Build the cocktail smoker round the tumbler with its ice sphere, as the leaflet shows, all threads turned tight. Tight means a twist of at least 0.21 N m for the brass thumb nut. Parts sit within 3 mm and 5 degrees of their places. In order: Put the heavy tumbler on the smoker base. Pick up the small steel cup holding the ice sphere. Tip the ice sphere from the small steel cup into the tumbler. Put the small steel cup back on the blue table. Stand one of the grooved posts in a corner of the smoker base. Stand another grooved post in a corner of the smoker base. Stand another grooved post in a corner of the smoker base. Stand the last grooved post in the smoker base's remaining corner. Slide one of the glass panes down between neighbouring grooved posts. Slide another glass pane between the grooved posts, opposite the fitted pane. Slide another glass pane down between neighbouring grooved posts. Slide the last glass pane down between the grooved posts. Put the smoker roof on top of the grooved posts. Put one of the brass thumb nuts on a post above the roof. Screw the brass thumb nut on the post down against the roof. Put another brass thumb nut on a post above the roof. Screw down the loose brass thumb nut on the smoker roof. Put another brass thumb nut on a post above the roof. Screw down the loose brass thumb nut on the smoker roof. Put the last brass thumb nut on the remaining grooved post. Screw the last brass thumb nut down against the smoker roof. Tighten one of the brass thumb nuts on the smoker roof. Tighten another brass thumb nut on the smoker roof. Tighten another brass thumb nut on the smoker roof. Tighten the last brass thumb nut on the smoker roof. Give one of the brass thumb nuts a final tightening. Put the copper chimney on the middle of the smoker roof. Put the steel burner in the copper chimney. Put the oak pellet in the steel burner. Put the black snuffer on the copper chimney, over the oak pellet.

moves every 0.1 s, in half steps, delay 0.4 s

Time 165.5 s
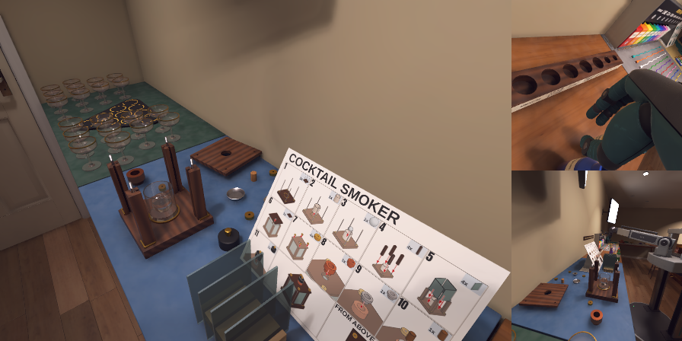C535 R574592255498600501589502455022t515529622i523566623m506566623r491531578l482532570e523545261

B505566500
B505569500
B505571500
B505572499
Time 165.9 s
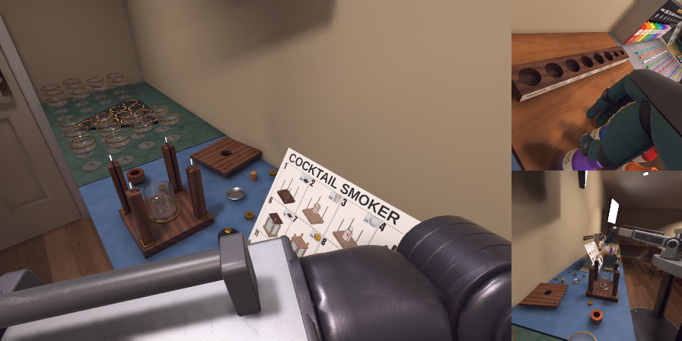C535 R554592272499600501589502455022t515529622i523566623m506566623r491531578l482532570e503545278

B505573499
B505572500
B505573500
B505573500
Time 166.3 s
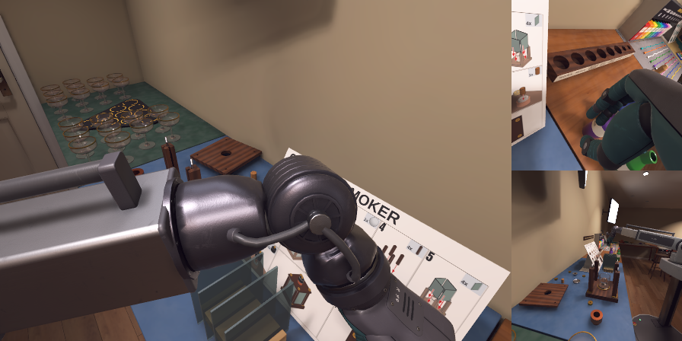C535 R531592293498600501589502455022t515529622i523566623m506566623r491531578l482532570e480545299

B505571500
B505567500
B505565500
B505561500
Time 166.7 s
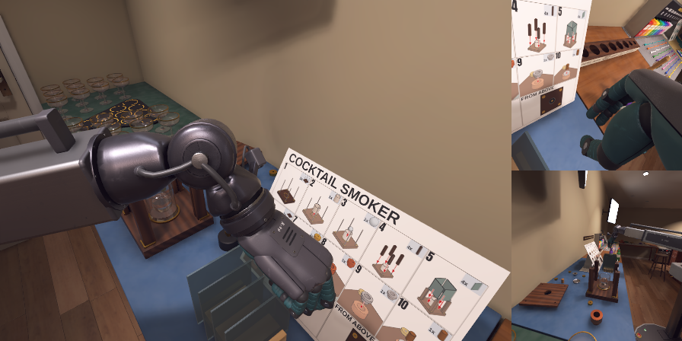C535 R507592314499600501589502455022t515529622i523566623m506566623r491531578l482532570e457545320

B504558500
B504554500
B503549500
B503543500
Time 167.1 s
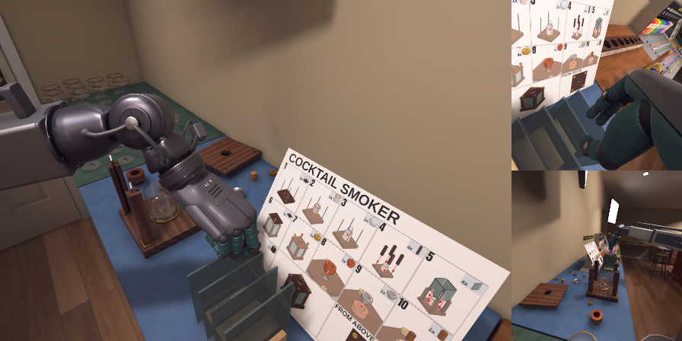C535 R486592333499600501589501455022t515529622i523566623m506566623r491531578l482532570e436545339

B503539500
B503533500
B502527500
B501521500
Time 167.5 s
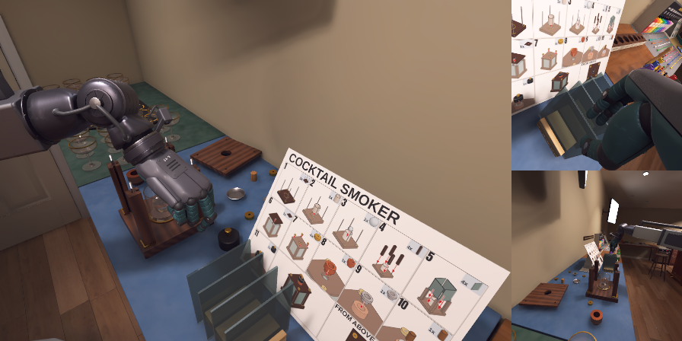C535 R470592348499600501589501455022t515529622i523566623m506566623r491531578l482532570e420545354

B501514500
B501507500
hold
hold
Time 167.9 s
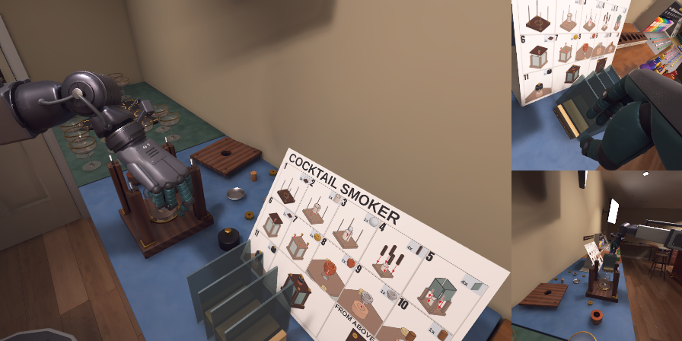C535 R461592356499600500589501455022t515529622i523566623m506566623r491531578l482532570e410545362

hold
hold
hold
R517502488500504500500
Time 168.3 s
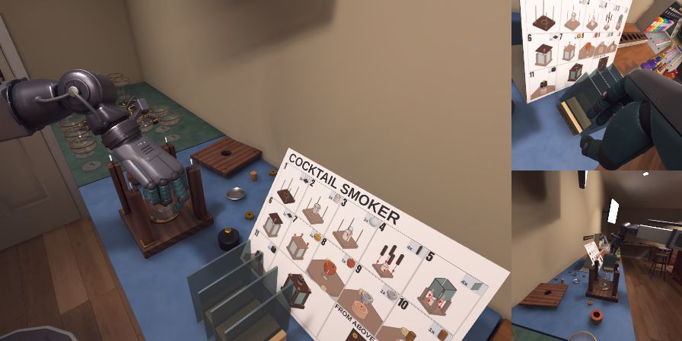C535 R460592357499600501589502455022t515529622i523566623m506566623r491531578l482532570e409545363

R534504471500506500500
R553506457500510500500
R563508447498512499500
R571510439498514499500
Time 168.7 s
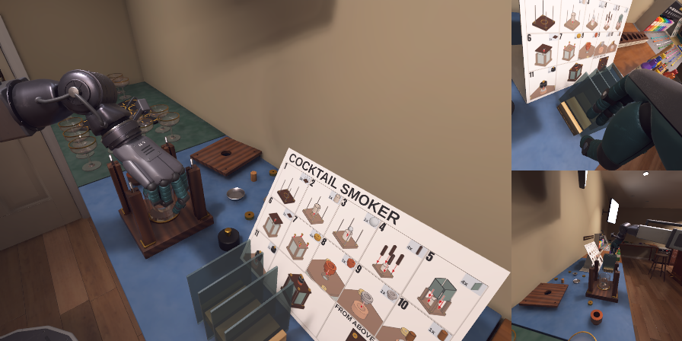C535 R461593356499600501589502454022t515529622i523566623m506566623r491531578l482532570e410545362

R574510435498514499500
R571510439498514499500
R564510445500512497500
R547516461500508497500
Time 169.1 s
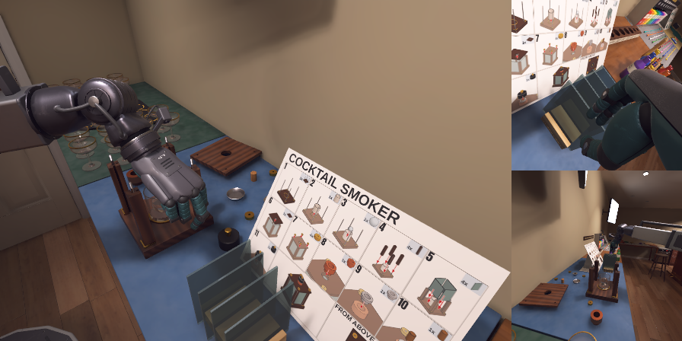C535 R474594345499600501585501447022t515529622i523566623m506566623r491531578l482532570e424546355

R529520474498506499500
R513514490
hold
hold
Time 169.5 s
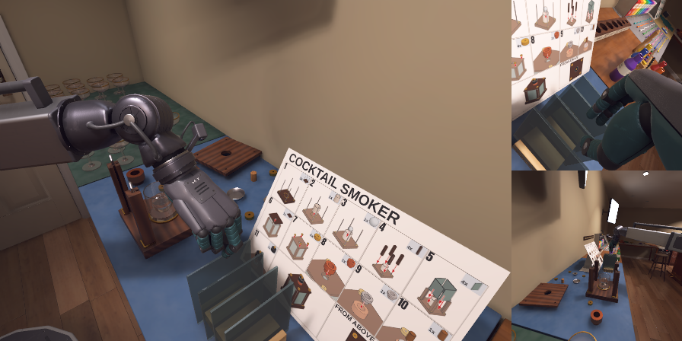C535 R488597332499600501580501440022t515529622i523566623m506566623r491531578l482532570e438548346

hold
R500518503
R500538503498502499500
R500550503
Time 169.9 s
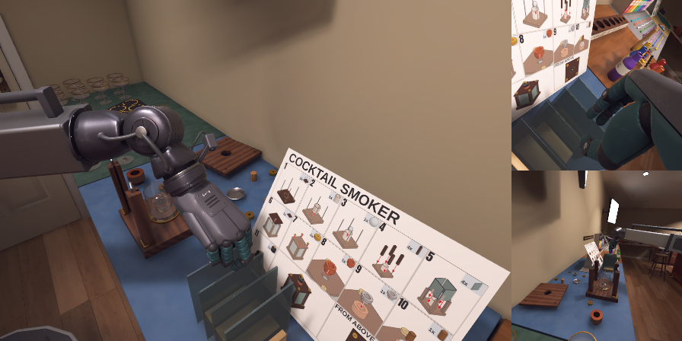C535 R489599331500600500579501438022t515529622i523566623m506566623r491531578l482532570e440550345

R500552503
R500544503
R500532503
R499516502
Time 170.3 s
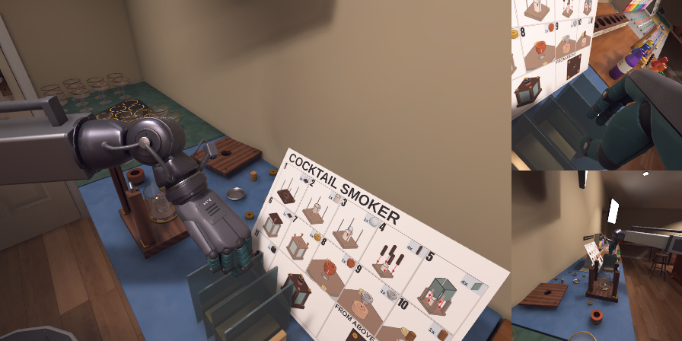C535 R489606331500600500578500438022t515529622i523566623m506566623r491531578l482532570e440556346

hold
hold
hold
hold
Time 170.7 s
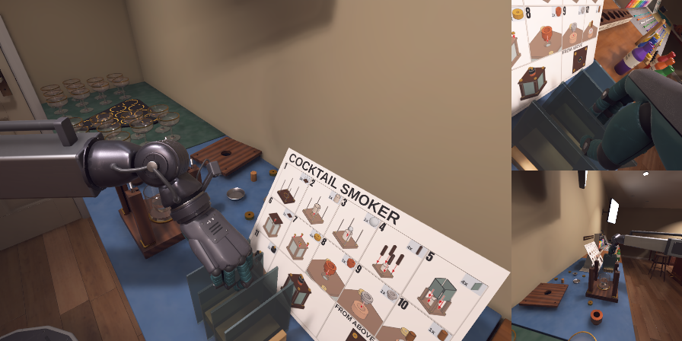C535 R489613331500600500578500438022t515529622i523566623m506566623r491531578l482532570e440562346

Rt500501500m500498500
Rt500505500i500496500m500495500
Rm500495500
Rt500505500i500495500m500495500
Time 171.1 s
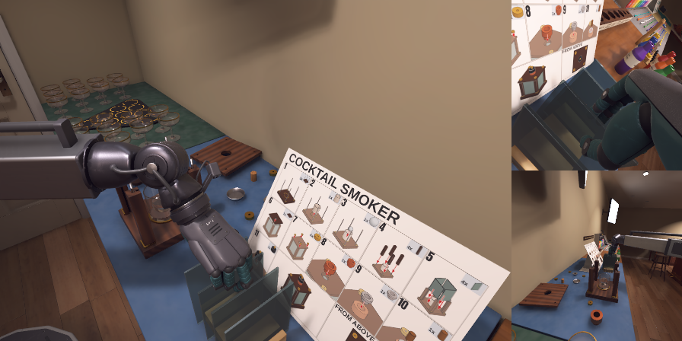C535 R489613331500600500578500438022t515529622i523566623m506566623r491531578l482532570e440562346

Rt500504500i500496499m500495500
R500500503t500504500i500495499m500495500
Rm500495500
Rt500504500i500499500m500494500
Rt500504500i500499500m500495500
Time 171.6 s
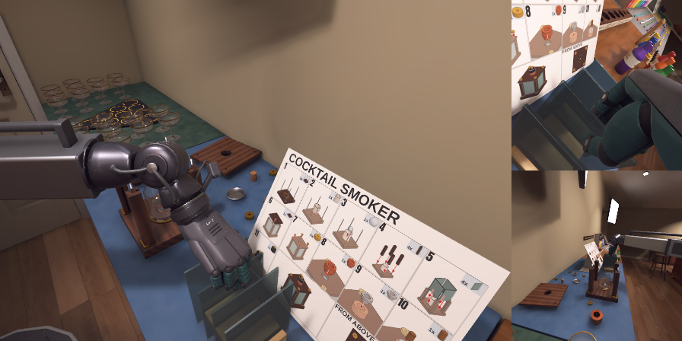C535 R489613331500600500578500438011t515534622i523561623m506560623r491531578l482532570e440562346

Rt500502500i500496499
Rt500499500m500499500
Rt500505498i500499500m500496498
Rt502518493i499495499m499491496r500499497l501500498
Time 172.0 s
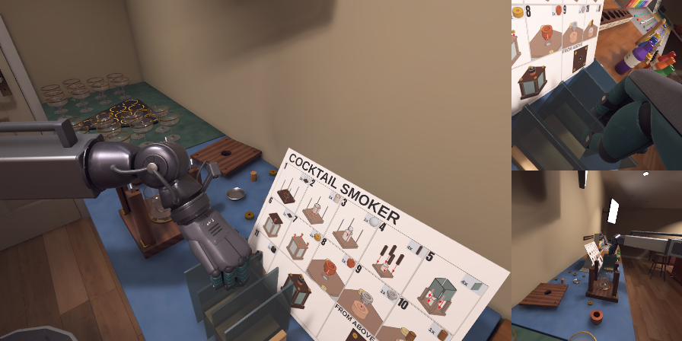C535 R489613331500600500578500438003t515538622i524558622m506554623r491531578l482532570e440562346

Rt503528486i498490496m498487492r500499496l502499496
R500496503t504530484i497487495m498485491r500499496
R500478503i497486495m497484491r500499496l502499496
R500454503r500499496l501499496
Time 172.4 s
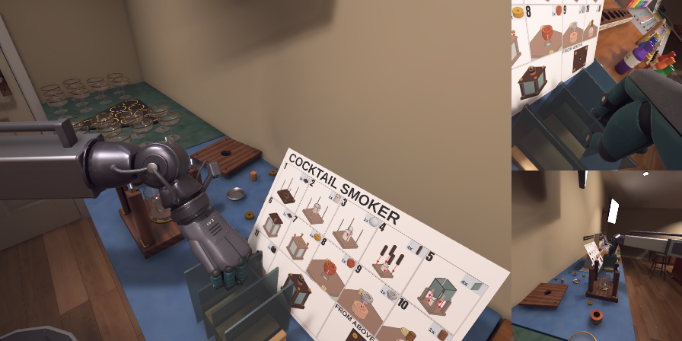C535 R489613331500600500578500438001t515538622i524556622m507552623r491531578l482532570e440562346

R499430502t503528485r500499496l501499496
R499410502r500499496l501499496
R498398503t503529484i497488496m497484491r500499496l501500497
R499394504
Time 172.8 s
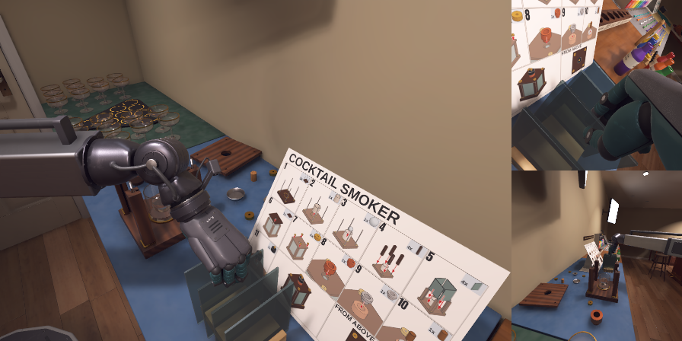C535 R489609331500600500578500438000t516540622i524555621m507551623r492530574l483531565e440558346

R496394512500494500500i497489496r500499496l500500498
R489396524500488500500
R481406541500480500500r500499496l500501498
R474418558500472500500
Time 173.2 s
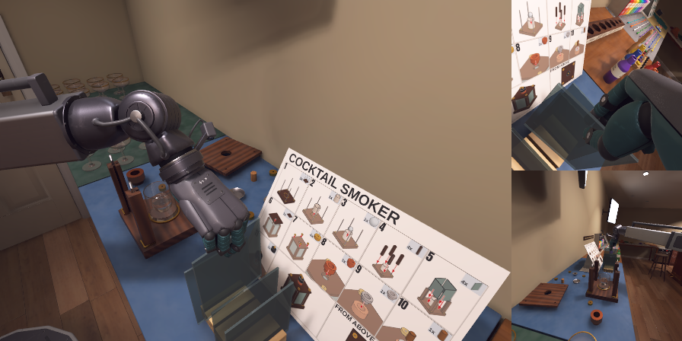C535 R489588331500600500578500438000t516540622i524554621m507552623r492529570l484530560e440540346

R469440567500466500500
R469458572500464500500m498483490r500501498l500501499
R468472576502462501500
R467482573502462501500
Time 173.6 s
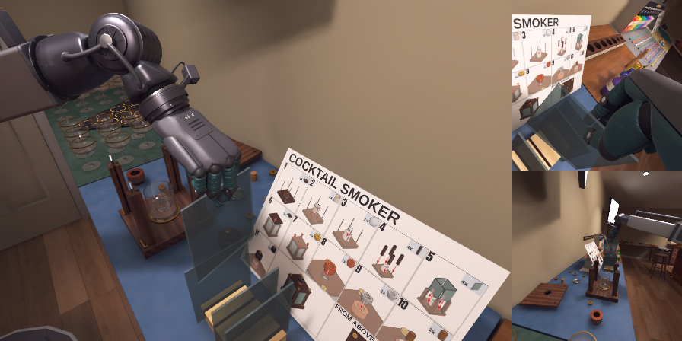C535 R485568339500600500587499450000t515540622i524554621m507552623r492528567l483530558e435523350

R469486572500464500500r500501498
R467488573500464500500
R467488573500462500500
R467488573502462501500
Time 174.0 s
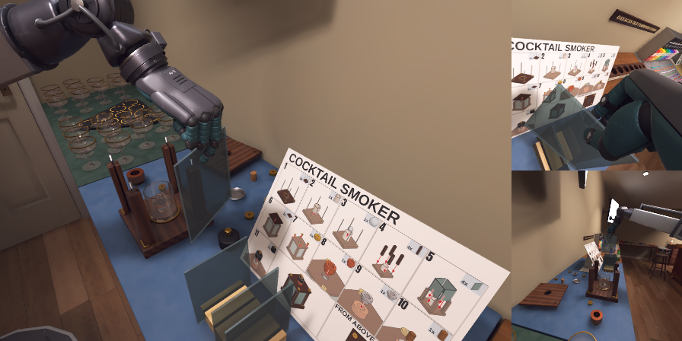C535 R478561354500600500597500476000t515540622i524554621m506552623r492528565l483531556e426517356

R467488573502462501500
R467488573502464501500
R469488574500464500500
R467488573500462500500
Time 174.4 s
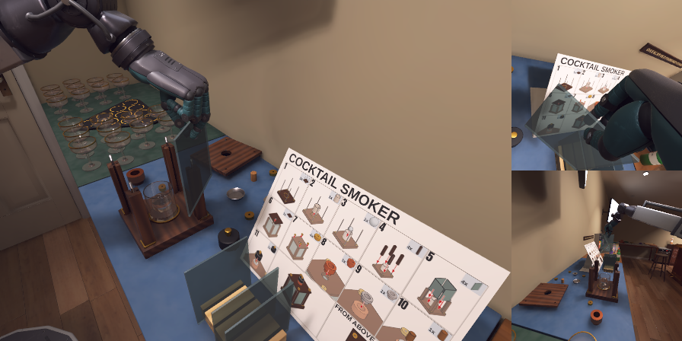C535 R471558370500600500600500504000t515540622i524554621m505552623r492529564l483531556e419515363

R467488573500462503500
R469488572500464503500
R470488573502464501500
R469488572500464500500
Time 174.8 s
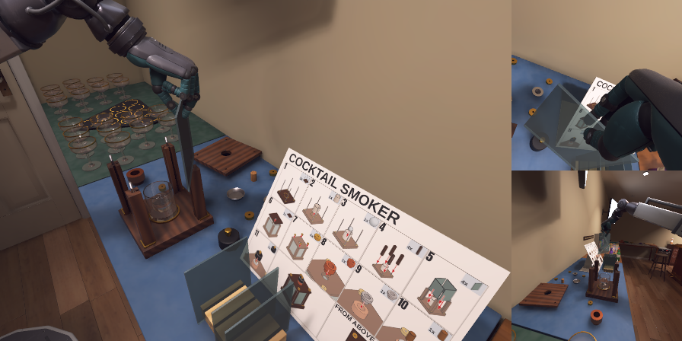C535 R464556386501600499595499532000t515540622i524554621m505552623r492529564l483531556e415514370

R467486573500462500500
R469488572502464501500
R471500568502466501500
R474514561502468501500
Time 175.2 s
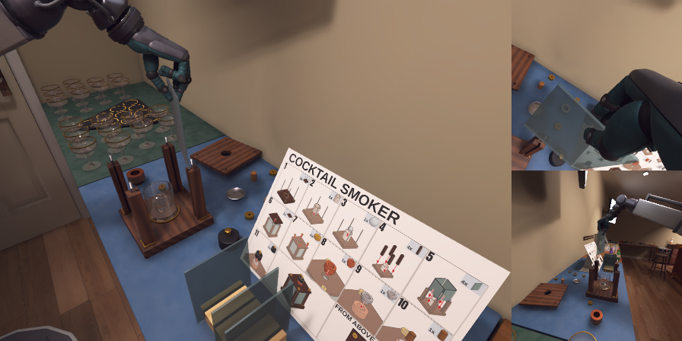C535 R457553401500600499583500556000t515540622i524554621m505552623r492529564l483531556e413511378

R483530540502478501500
R493540520500490500500
R498528506
hold
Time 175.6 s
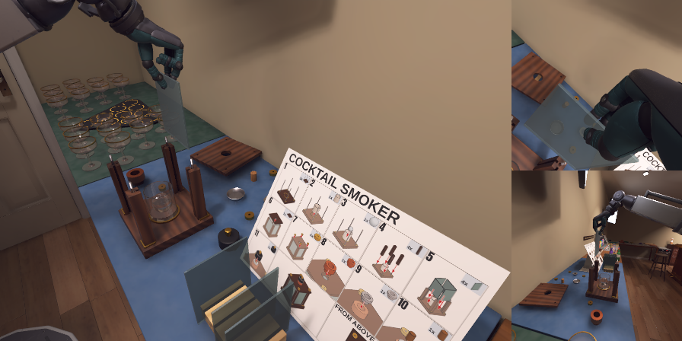C535 R450553416501600500565500576000t515540622i524554621m505552623r492529564l483531556e412511386

hold
hold
hold
hold
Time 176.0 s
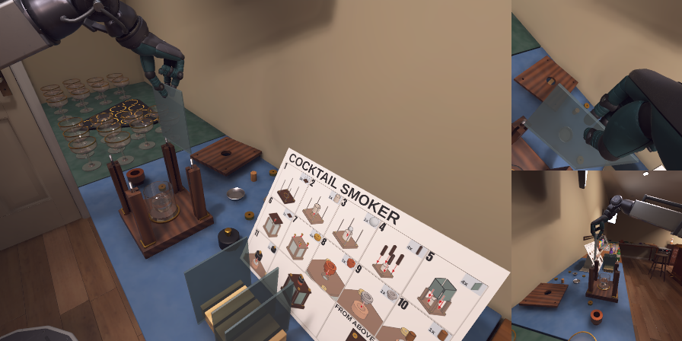C535 R449559418501600500561500579000t515540622i524554621m505552623r492529564l483531556e412516387

R501500498
hold
R502498501
hold
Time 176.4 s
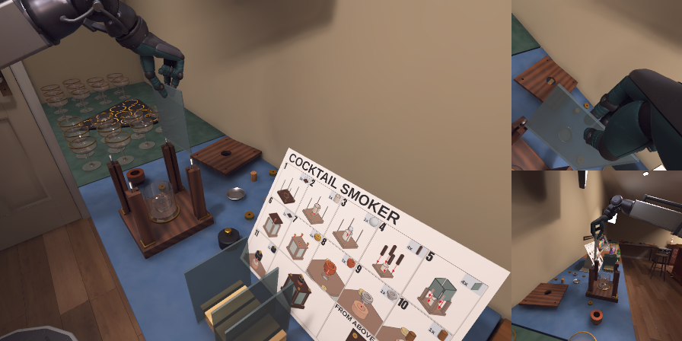C535 R449559418501600500562500579000t515540622i524554621m505552623r492529564l483531556e412516387

hold
R499504502500506500500
R499510502500512500500
R499518502501514498500
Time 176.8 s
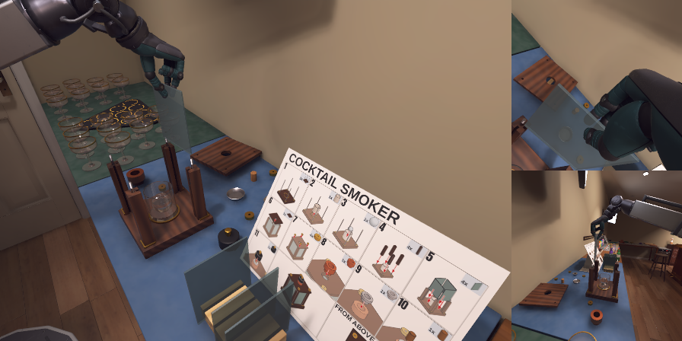C535 R449559418501600500562500579000t515540622i524554621m505552623r492529564l483531556e412516387

R499526502501512498500
R499524502
R500520500
R500510500m499482489r500500498
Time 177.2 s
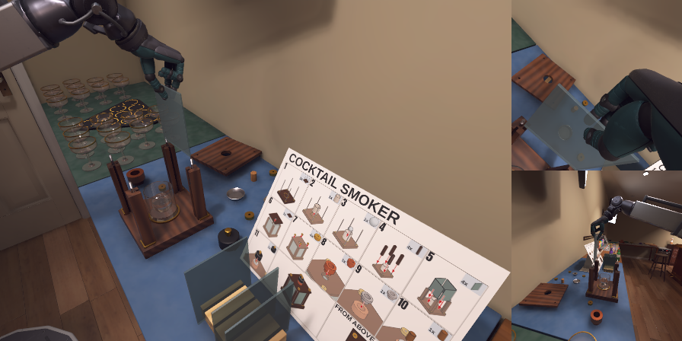C535 R449562418501600500567499574000t515540622i524554621m505552623r492529564l483531556e410519388

hold
hold
R500500503
R503500502
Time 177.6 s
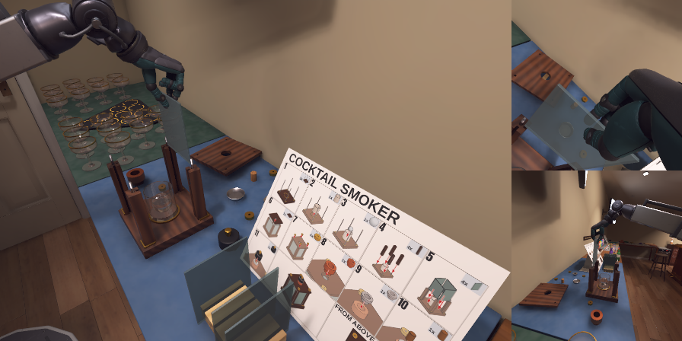C535 R449566418501600500569499572000t515540622i524554621m506552623r492529564l483531556e409523388

R503502502
R503502502
R500504503
R499506502
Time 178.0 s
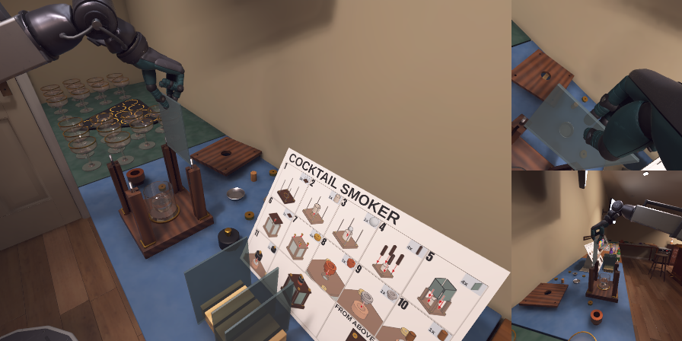C535 R449566418501600500569499572000t515540622i524554621m506552623r492529564l483531556e409523388

R499506502
R502506501
R502508501
R502508501
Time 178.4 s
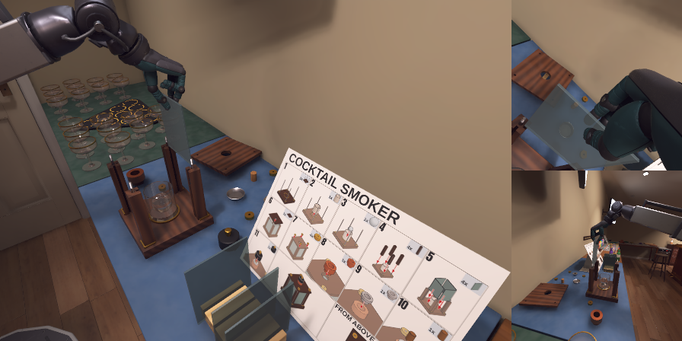C535 R449567418501600500569499572000t515540622i524554621m506552623r492529564l483531556e409524388

R500506503
hold
R500500500
R500498500
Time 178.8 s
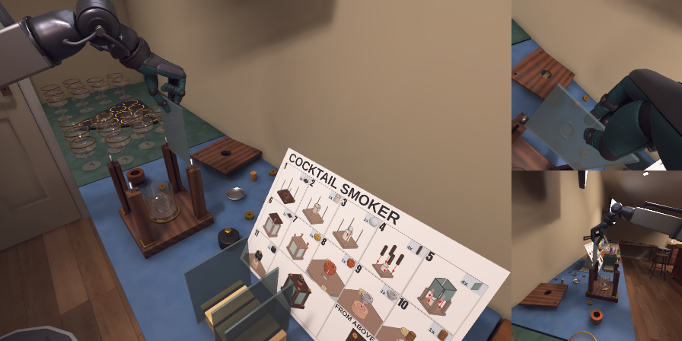C535 R449569418501600500569499572000t515540622i524554621m506552623r492529564l483531556e409525388

hold
R500506503
R502522501
R500538500
R500548500
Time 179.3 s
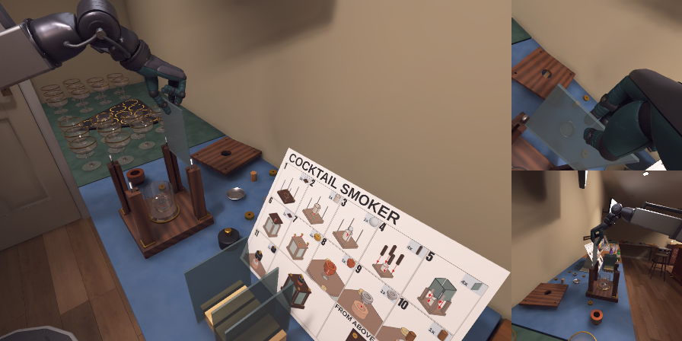C535 R449570418501600500569499572000t515540622i524554621m506552623r492529564l483531556e409526388

R499560502
R499570502500502500500
R500578500
R500580500
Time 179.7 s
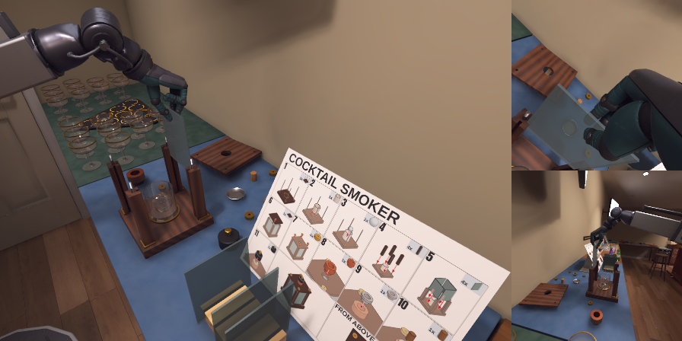C535 R449577418501600500569499572000t515540622i524554621m506552623r492529564l483531556e409532388

R500574500
R502560501501500498500
R502546501
R499530502
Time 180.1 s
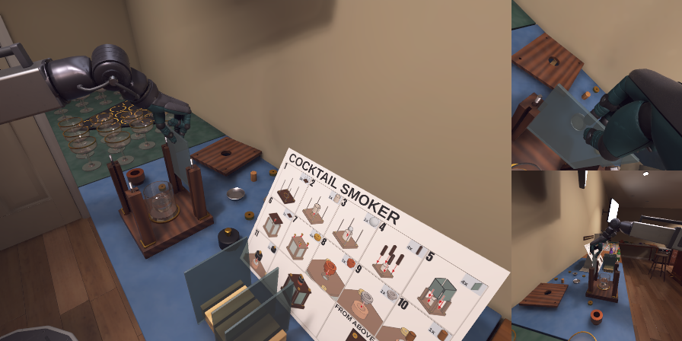C535 R449594418501600500570499572000t515540622i524554621m506552623r492529564l483531556e408547387

R499520502
R500516500
R502510501
hold
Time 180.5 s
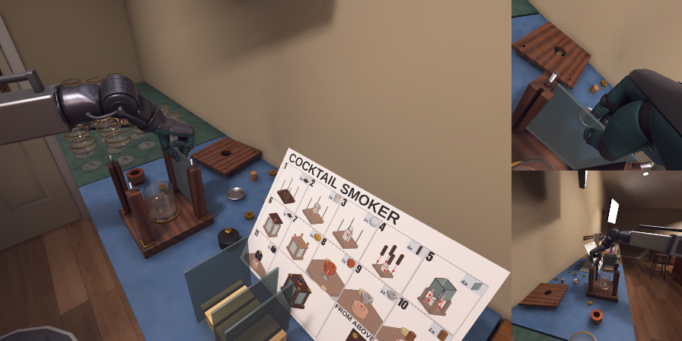C535 R449605418502600501570498572000t515540622i524554621m506552623r492529564l483531556e408556387

hold
hold
R500500500t501516493i498495498m499491495r500500499
Rt500499500i500499500m500499500r500500499
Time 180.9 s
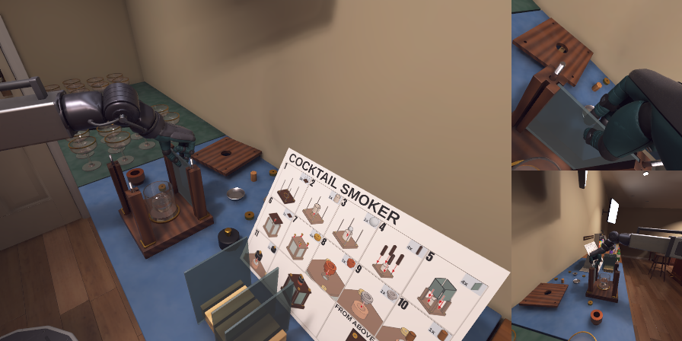C535 R449608418502600501570498572000t515540622i524554621m506552623r492529564l483531556e408558387

Ri500501500m500501500r499500500
Rr499500500
Rt500500499i500501500m500501499r500500499
Ri500501500m500502499r500500501l500500501
Rt500496499i500505501m500506499l500500502
Rt500492500i500509502m500510500r500500503l500500507
Rt500491500i500509501m500511500r499501509l500500505
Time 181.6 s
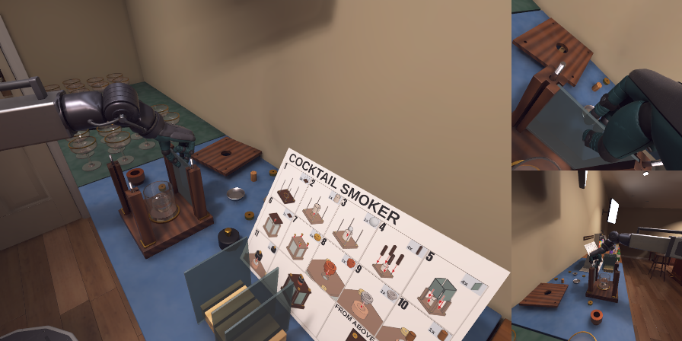C535 R449608418502600501570498572002t515537622i524556621m506553624r492529564l483531556e408558387

Rt500495500l500500507
Rt500498500r499501505l500499507
Rr500502506l500501508
Rr500501503l500500505
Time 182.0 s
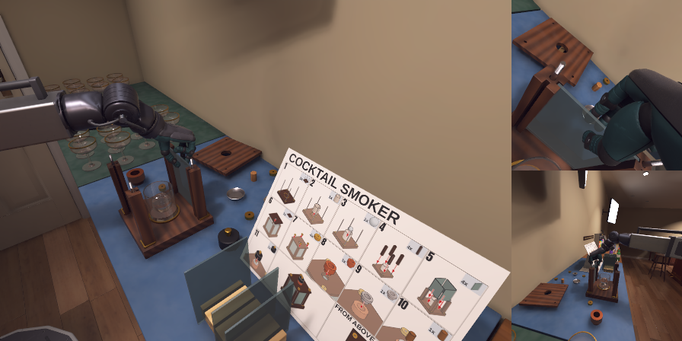C535 R449608418502600501570498572014t515532622i524562623m506561623r492529567l482531560e408558387

Rr500501503
Rl500501502
hold
hold
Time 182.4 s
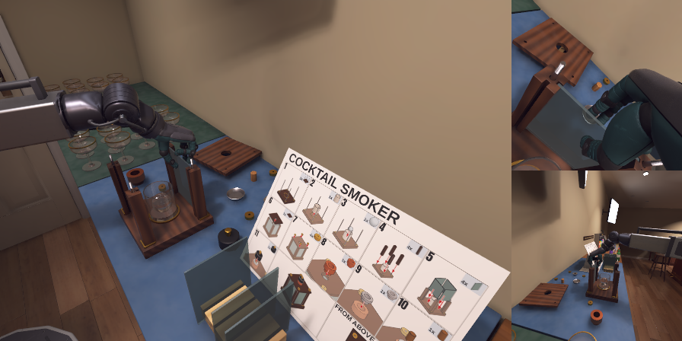C535 R449608418502600501570498572022t515529622i524566623m506566623r491531576l482531568e408558387

R500478503t500501500m500499500
R500452500
R504428495500504500500
R508420483499508502500
R521432458499518502500
R535456434500530500500
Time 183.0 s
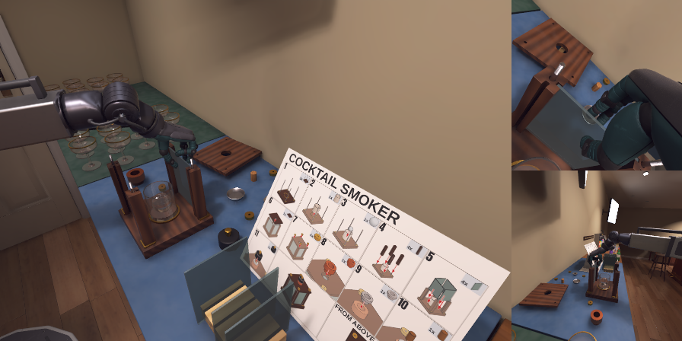C535 R449604418502600501570498572022t515529622i524566623m506566623r491531578l482532570e408554387

R540480420500536500500
R540500417500538500500
R541510419500538500500
R543512417500538500500
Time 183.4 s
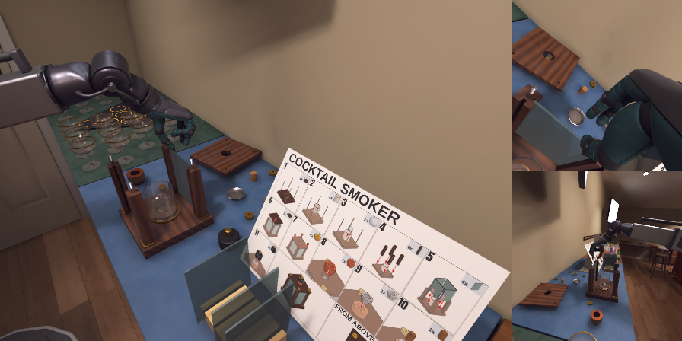C535 R452589411501600501577499564021t515530622i524566623m506565623r491531578l482532570e409542382

R543512417497538500500
R541510416497538500500
R541510419498538499500
R540512420498538499500
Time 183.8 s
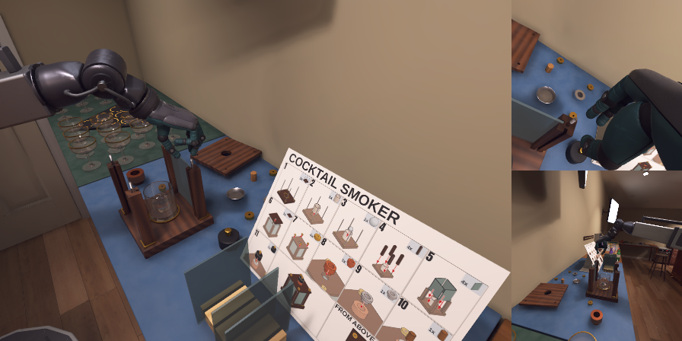C535 R461589393501600501591499540021t515530622i524566623m506565623r491531578l482532570e413542372

R541512419500538500500
R541510419500538500500
R541510416497538500500
R540510417497538500500
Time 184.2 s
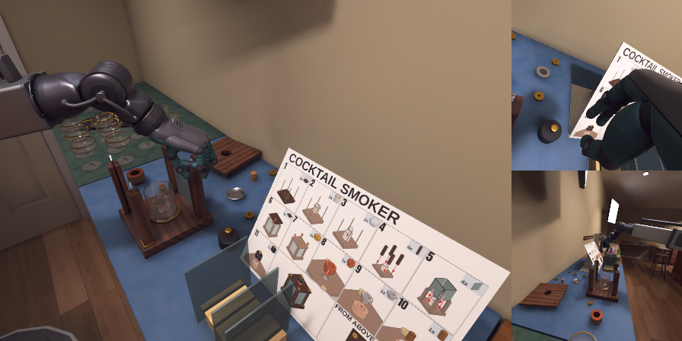C535 R470591375501600501599499513021t515530622i524566623m506565623r491531578l482532570e418544363

R541510419497538500500
R542510421500538500500
R541510419500538500500
R541510419497536500500
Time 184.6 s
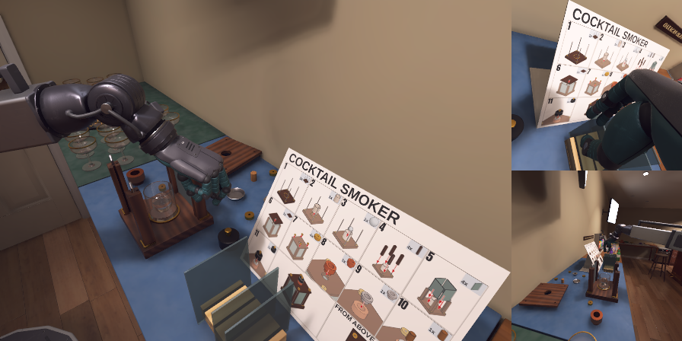C535 R479593356500600500599500485021t515530622i524566623m506565623r491531578l482532570e427545354

R538510423497534500500
R536510429498532499500
R527516448498526499500
R518520466500518500500
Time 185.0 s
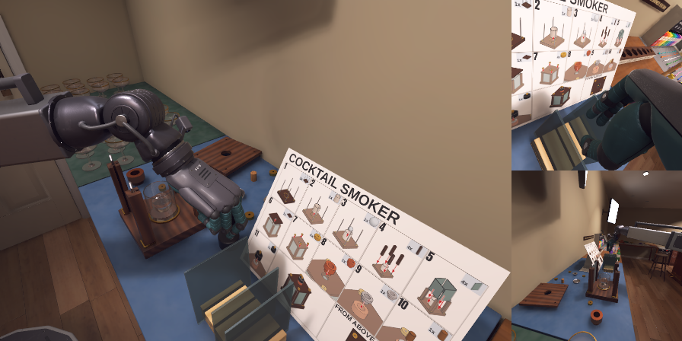C535 R488595338500600501591500458021t515530622i524566623m506565623r491531578l482532570e437547345

R508514486
R502504497497502500500
hold
hold
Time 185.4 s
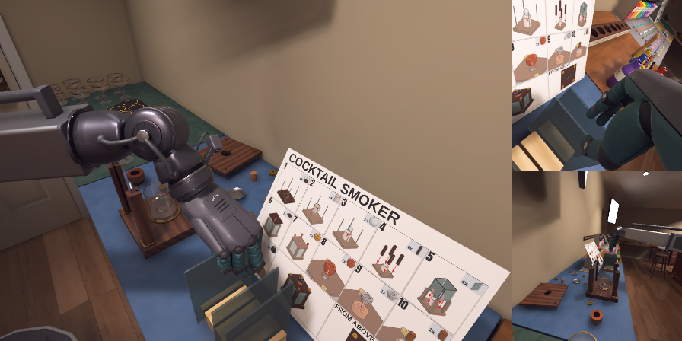C535 R494598324500600501579500439021t515530622i524566623m506565623r491531578l482532570e445549339

hold
hold
R499500504
hold
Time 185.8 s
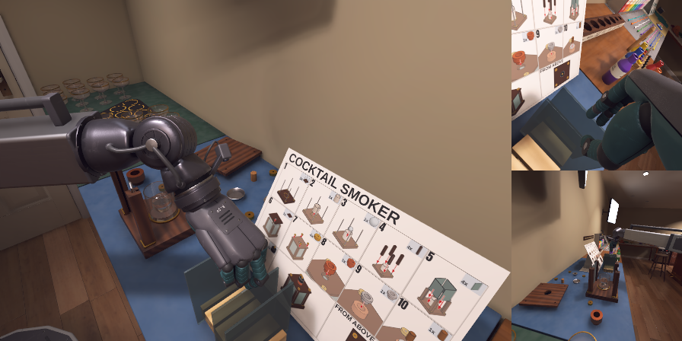C535 R495599322500600500578500437021t515530622i524566623m506565623r491531578l482532570e446550338

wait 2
R500518503
R502538501
R504548501500498500500
R502550501
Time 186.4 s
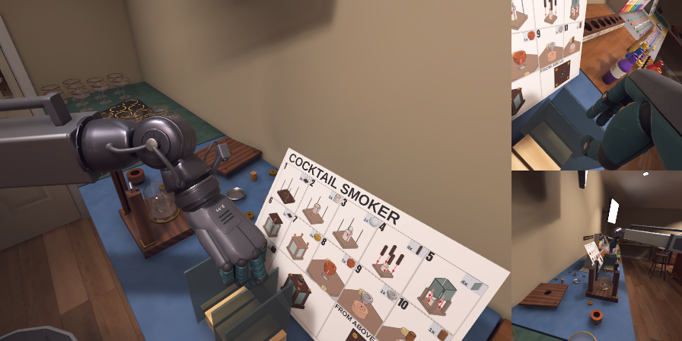C535 R495599323500600500578500437021t515530622i524566623m506565623r491531578l482532570e446550339

R500542503
R499532502
R500516503
hold
